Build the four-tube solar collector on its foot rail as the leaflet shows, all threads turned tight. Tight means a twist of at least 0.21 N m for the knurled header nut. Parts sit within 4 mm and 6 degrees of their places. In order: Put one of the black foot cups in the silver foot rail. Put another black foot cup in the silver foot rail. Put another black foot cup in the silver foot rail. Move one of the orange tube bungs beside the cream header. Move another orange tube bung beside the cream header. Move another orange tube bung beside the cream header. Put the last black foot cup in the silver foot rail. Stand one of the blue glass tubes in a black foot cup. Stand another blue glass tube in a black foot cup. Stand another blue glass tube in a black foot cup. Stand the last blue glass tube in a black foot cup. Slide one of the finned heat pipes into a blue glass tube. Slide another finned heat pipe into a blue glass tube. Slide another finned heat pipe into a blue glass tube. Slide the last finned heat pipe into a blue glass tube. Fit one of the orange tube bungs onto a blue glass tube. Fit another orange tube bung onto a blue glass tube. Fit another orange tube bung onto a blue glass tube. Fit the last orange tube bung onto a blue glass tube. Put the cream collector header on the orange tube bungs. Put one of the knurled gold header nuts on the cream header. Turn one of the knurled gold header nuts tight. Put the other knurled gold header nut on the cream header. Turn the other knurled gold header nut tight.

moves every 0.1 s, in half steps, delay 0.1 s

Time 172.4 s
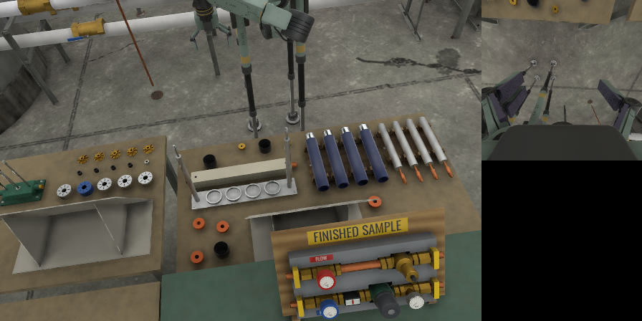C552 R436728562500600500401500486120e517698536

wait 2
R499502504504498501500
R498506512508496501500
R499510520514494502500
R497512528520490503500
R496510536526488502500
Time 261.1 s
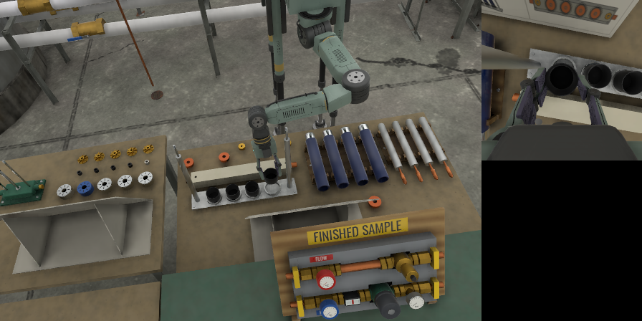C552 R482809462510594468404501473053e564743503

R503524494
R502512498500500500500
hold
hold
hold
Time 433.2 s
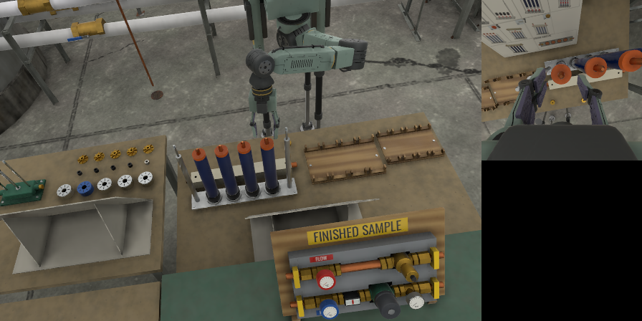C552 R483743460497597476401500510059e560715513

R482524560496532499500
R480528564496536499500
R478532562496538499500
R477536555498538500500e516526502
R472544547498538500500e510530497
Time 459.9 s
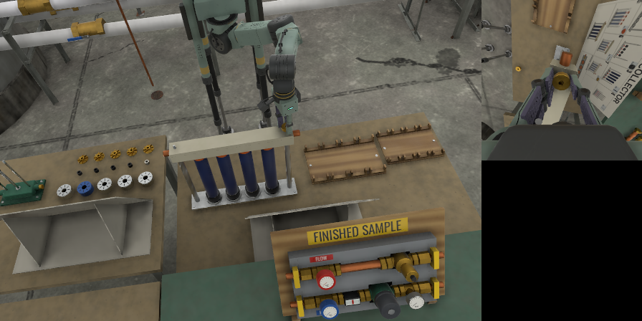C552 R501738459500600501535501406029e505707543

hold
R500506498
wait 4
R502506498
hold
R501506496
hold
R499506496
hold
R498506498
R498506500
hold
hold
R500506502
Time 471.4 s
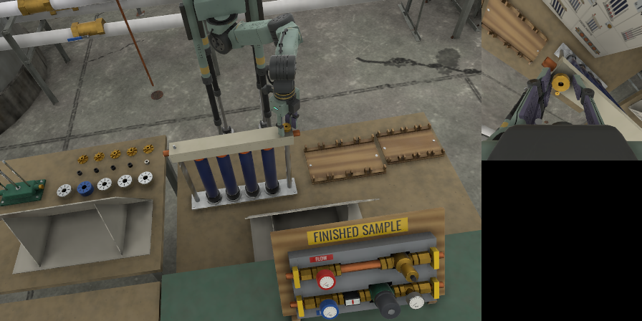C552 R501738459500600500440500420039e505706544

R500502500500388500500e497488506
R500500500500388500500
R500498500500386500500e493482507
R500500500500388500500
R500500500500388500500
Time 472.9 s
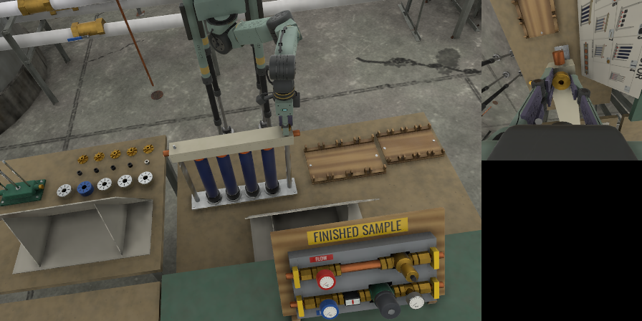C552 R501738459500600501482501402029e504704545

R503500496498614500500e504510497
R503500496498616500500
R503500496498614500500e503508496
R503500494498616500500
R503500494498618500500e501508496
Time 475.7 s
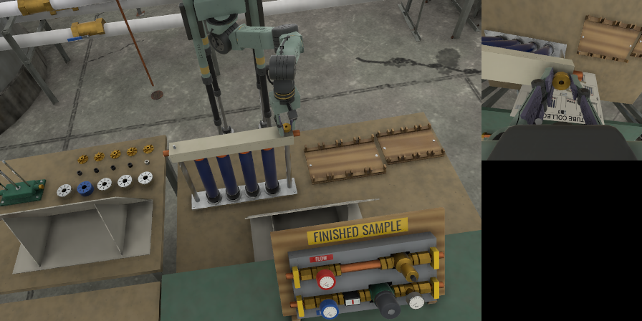C552 R501738459500600501597500526029e507714541

R499500496498468500500
R499500496500434502500
R500500500500406502500e500492502
R500500500500392500500
R500498500500388498500
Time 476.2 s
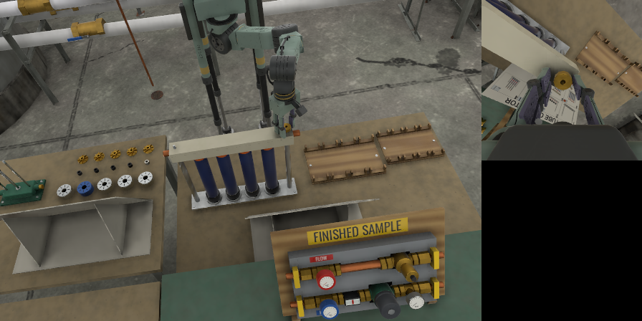C552 R501739459499600500571500571039e507713541

R500500500500386500500e499494504
R502502500500386500500
R502500502500386500500e499490504
R500500500500388500500
R500500500500388500500e499490504
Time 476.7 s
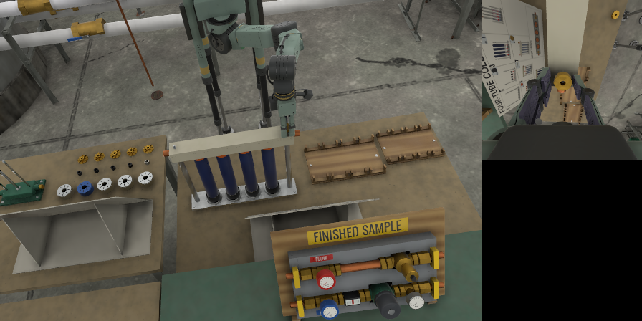C552 R501739459500600500476500597039e506712542

R500500500500390500500
R500498500500386500500
R500500500500386500500e497490504
R500500500500386500500
R500500500500386500500
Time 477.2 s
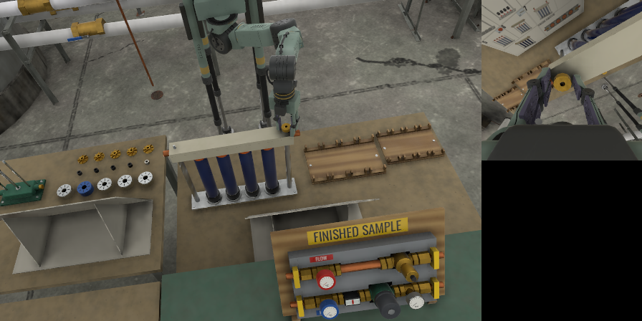C552 R501739459500600500405500531039e506710543

R500500500500388500500e497490504
R500500500500388500500
R500498500500386500500e495486507
R498500500500388500500
R500500500500386500500
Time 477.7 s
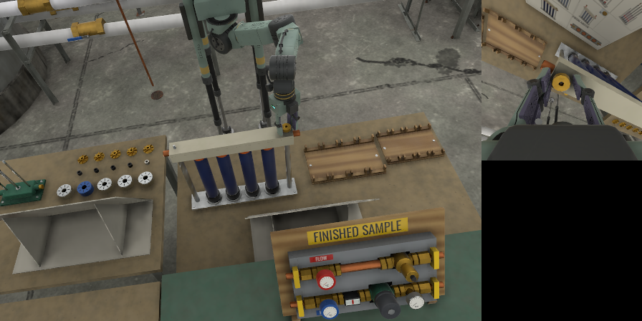C552 R501738459500600500424500435039e505707544

R500500500500388500500e497490506
R500500500498386500500
R500500500500388500500e495484507
R500500500500386500500
R500500500500388500500
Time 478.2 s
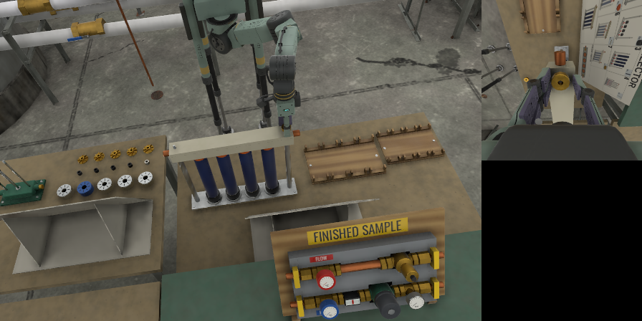C552 R501738459500600500516500401039e504704545

R500500500500388500500e494486503
R500500500500398500486
R500498500500446500500
R500500500500506500500
R500500500500562500500e502504500
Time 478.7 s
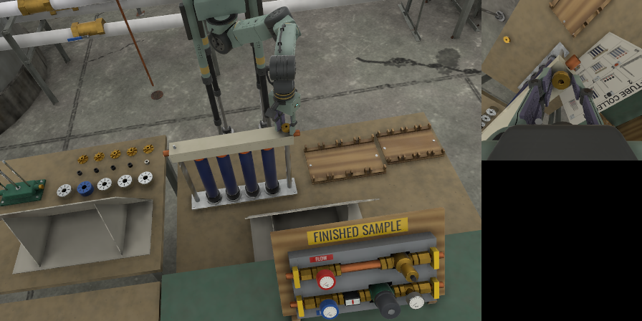C552 R501738459500600500578500437033e503701546

R502502500498596500500
R502502498498610500500
R502502498500616500500e505514495
R504502497500614500500
R504502497498618500500
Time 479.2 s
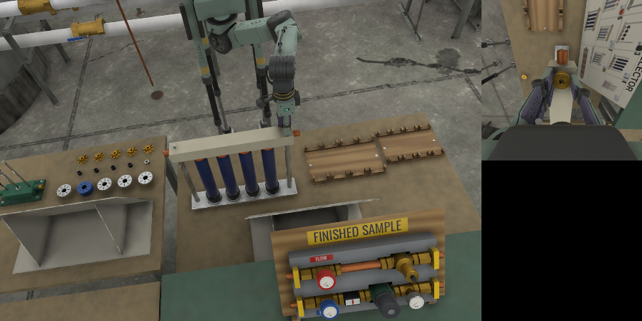C552 R500738459500600501502501400029e504704545

R504502497498616500500e504510497
R505502495498616500500
R505502495498614500500
R503502494498614500500e503510496
R503502492498616500500
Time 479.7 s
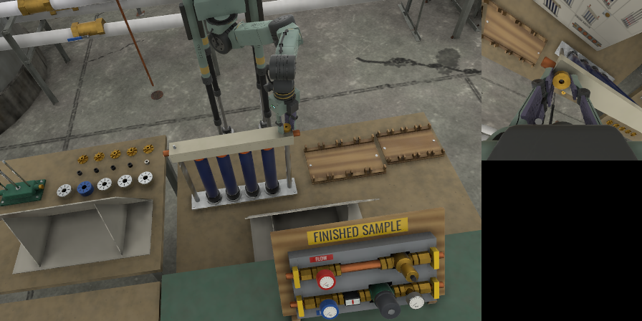C552 R500738460499600501416500446029e506707544

R503502492496616499500e504508499
R501502492496614499500e504508499
R501502492496616499500e504508499
R501502492498616502500e501510496
R499502492498618502500e501510496
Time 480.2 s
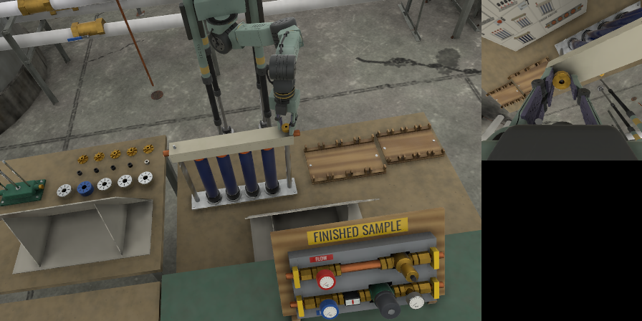C552 R501738460500600501410500543029e506709543

R499502494498616502500e503510496
R499502494498616502500
R499502494498616502500e503508496
R497502494498618502500
R497502496498614500500
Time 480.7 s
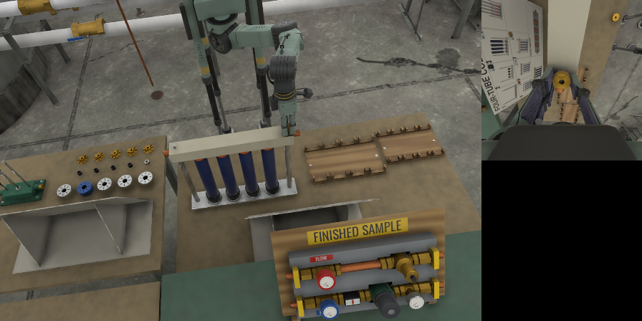C552 R501739459500600501490499600029e507712542

R497502496498616500500e501504496
R497502496500616502500
R498502498500616502500
R498502498500616502500e502508500
R498502498500608502500
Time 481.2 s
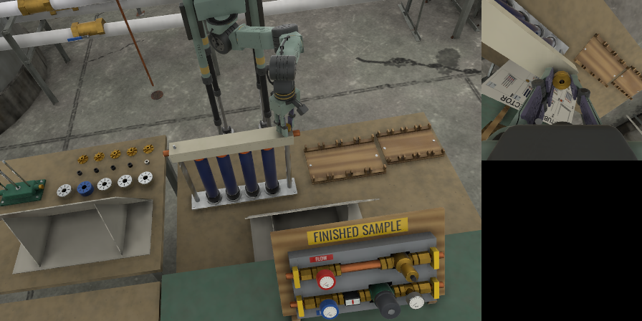C552 R501739459500600501580500560029e507714541

R498502498500568500500
R498502498500526500500
R498502500498506500500
hold
hold
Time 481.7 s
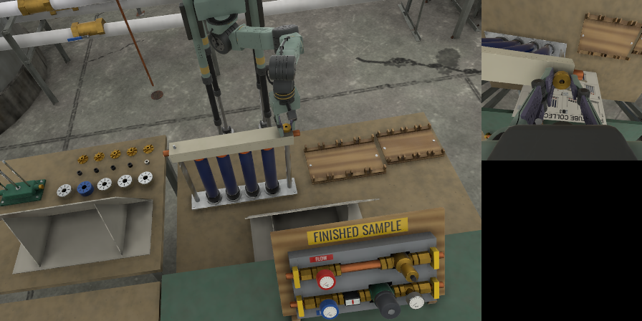C552 R501739459500600500597500523029e507714541

R500500500500486502510
R500500500500466502500
R500500500500432500500e498490500
R500500500500404500500
R500500500500388500500
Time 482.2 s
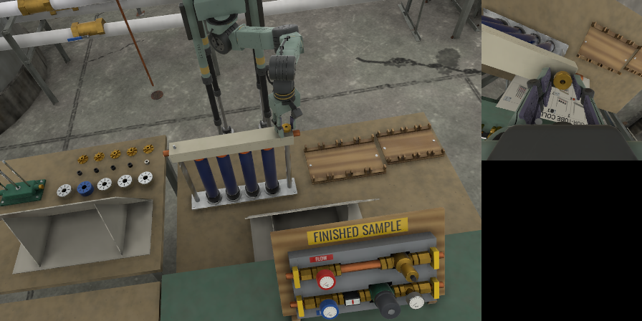C552 R501739459500600500584500554039e507714541

R500500500500386500500e500494502
R500500500500388500500
R502500500500386500500e498488502
R500500500500388500500
R500500500500386500500
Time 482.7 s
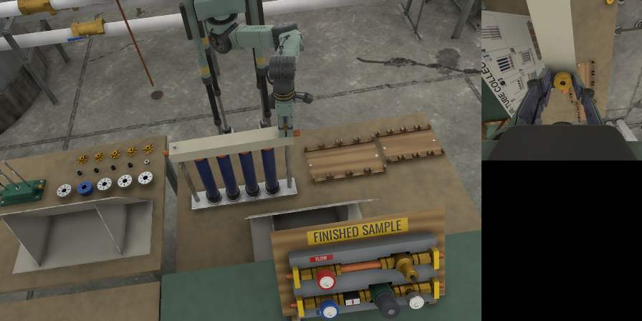C552 R501739459500600500498500600039e507712542

R500500500500386500500e499492504
R500500500500384500500
R500498500500388500500e497488506
R500500500500386500500
R500500500500386500500
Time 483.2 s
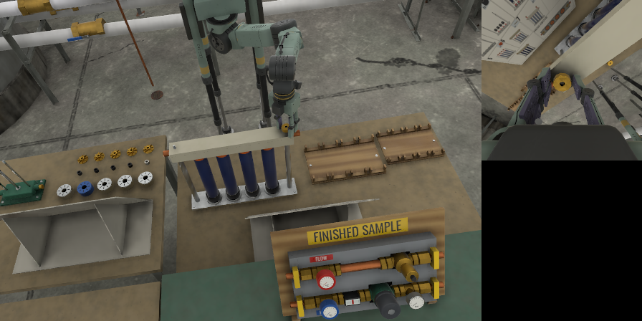C552 R501739459500600500413500550039e506710543

R500500500500388500500e497490506
R500500500500388500500
R500500500500386500500e497488506
R500502500500384500500
R500500500500388500500e497488506
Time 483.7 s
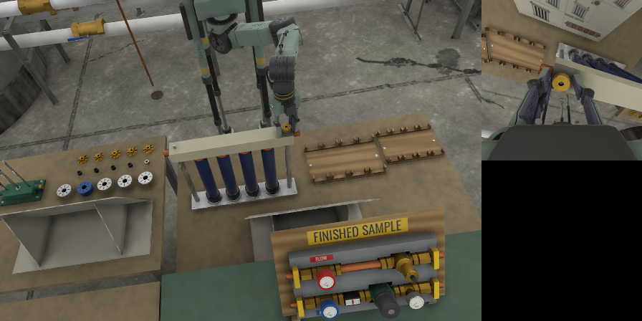C552 R501739459500600501412500452039e506708544

R500500500498388500500
R500498500498386500500
R500500500500386500500e495488505
R500500500500386500500
R500500500500386500500e493484505
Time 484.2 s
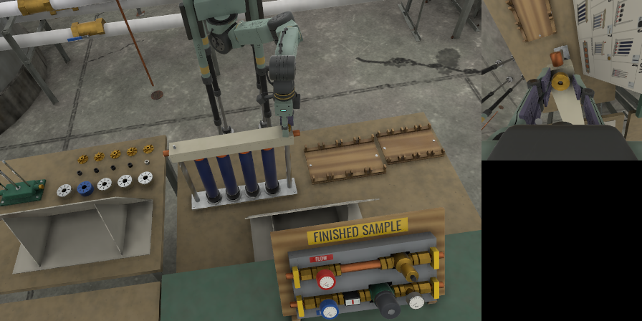C552 R501739459500600500495500400039e505705545

R500500500500386500500
R500500500500388500500
R500500500500396500486e493486505
R500500500500448500500
R500498500500508500500
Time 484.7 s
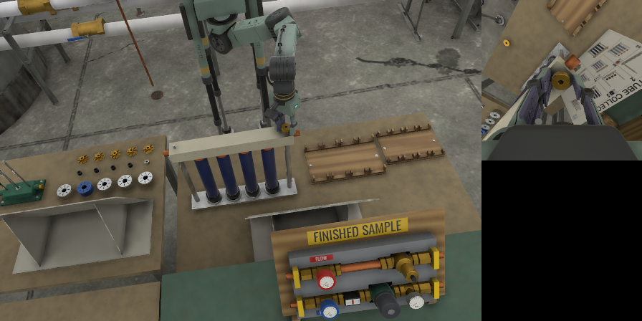C552 R501739459500600500579500438038e504702546

R500500500500562500500
R502500498498596500500e508512499
R502500498498614500500
R502500498500614500494e504512497
R503500496500614500500
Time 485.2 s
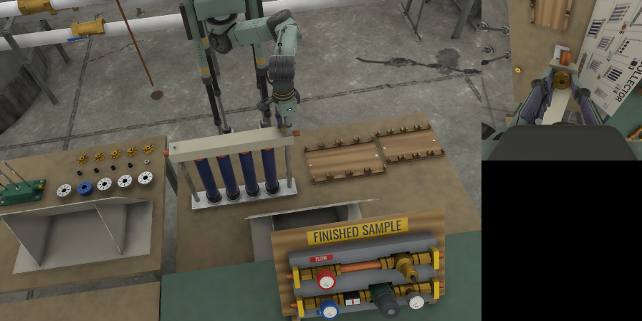C552 R500739459500600500522500403030e505704545

R503500496500616500500e503512494
R501500496498616500500
R501500496498616502500e504510497
R501500496500616502500
R501500496498616500500
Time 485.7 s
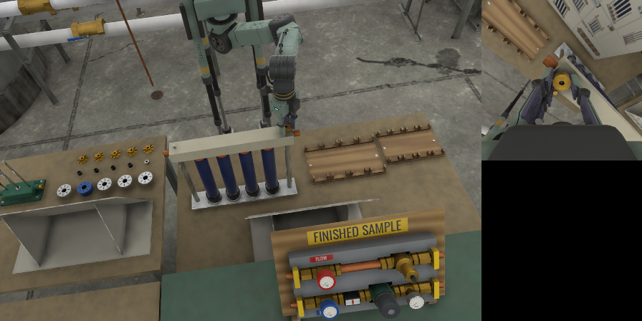C552 R501739459500600501429500429029e506707544

R501500496498618500500e503510496
R501500496498616500500
R501500496498616500500e503508496
R501500496498618500500
R501500496500616502500e499506494
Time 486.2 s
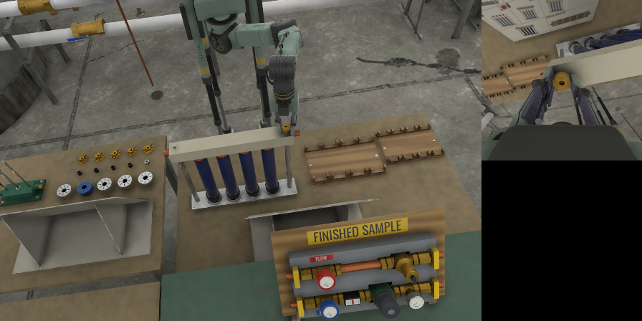C552 R501739459500600501403500524029e506710543

R501500496500616502500
R501500496498614500500
R501500496498616500500e502506498
R501500496498616502500
R501500496498616502500
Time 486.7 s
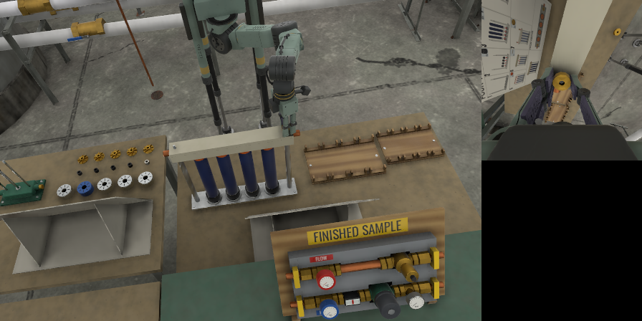C552 R501739459500600501471499596029e507712542

R501500496498614500500e502506500
R501500496498616500500
R501500496500614500500e498504498
R501500496500616500500
R501500496498614500500e501502496
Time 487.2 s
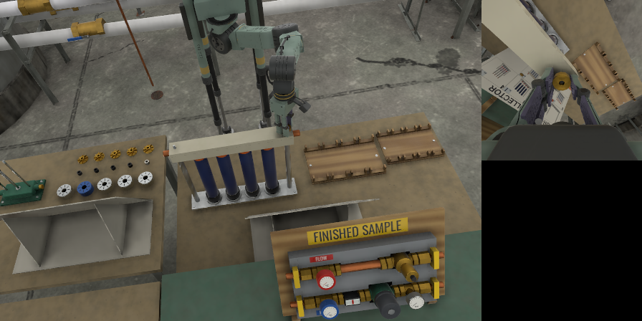C552 R501739459500600501566499575029e507713542

R501500496498608500500
R501500496498572502500
R501500496498530502500
hold
hold
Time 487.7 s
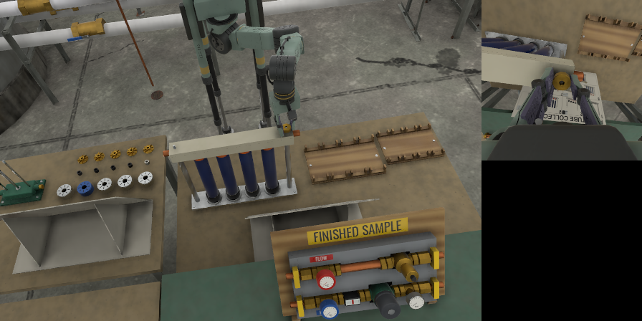C552 R501739459500600500597500524029e507715541

R500500500500500500500
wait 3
R500500498500486500510
R501500496500468500500
R501500496498434500500
R500500498500404500500e499494504
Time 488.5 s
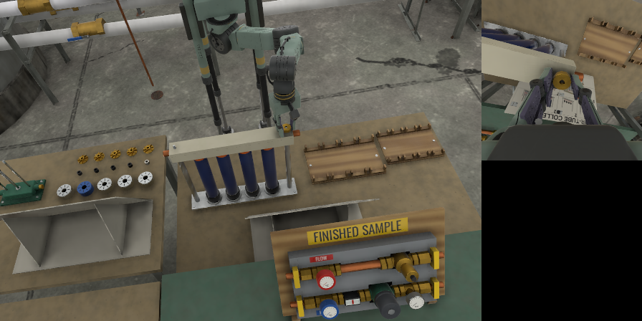C552 R501739459500600500592500539036e507715541

R500500500500390500500
R500500500500388500500
R500500500500388500500e499494504
R500500500500386500500
R500498502500388500500e499490504
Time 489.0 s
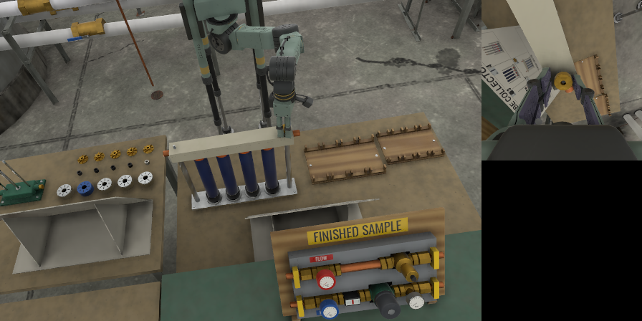C552 R501739459500600500518500598039e507714542

R500500500500386500500
R500500500500386500500e497490504
R500500500500388500500
R502500500500388500500
R500500500500388500500e499492504
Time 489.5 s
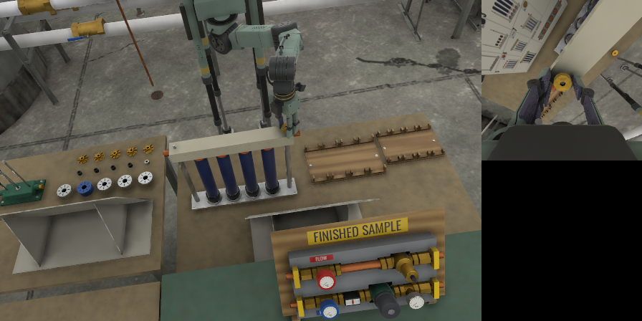C552 R501739459500600500425500567039e507712542

R500500500500386500500
R500498500500388500500e497488506
R500500500500388500500
R500500500500388500500e497490506
R500500500500386500500
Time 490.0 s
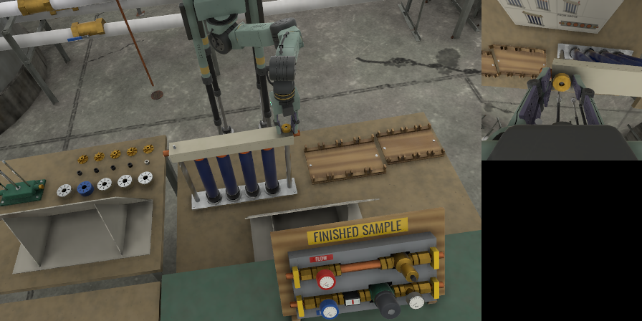C552 R501739459500600500404500471039e506710543

R500500500500388500500e497490504
R498500500500388500500
R500500500498388500500e499488506
R500500500498388500500
R500500500500386500500e495486505
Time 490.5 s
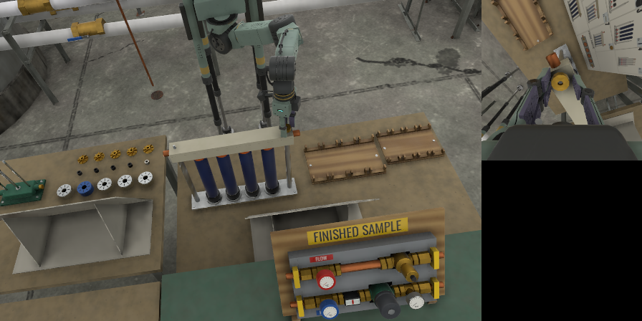C552 R501739459500600500475500403039e506707544

R500500500500388502500
R500500500500386500500
R500500500500388500500e495486505
R500500500500396500487
R500500500500446500500
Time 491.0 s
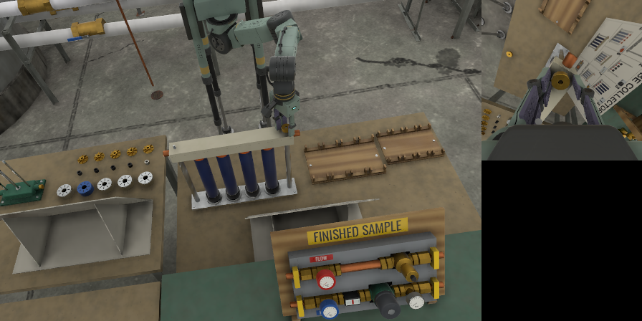C552 R501739459500600500569500427039e505704545

R500500500500508500500
R500500500500562500500
R502500498498596500500e504508499
R502500498498612500500
R502500498500614500495
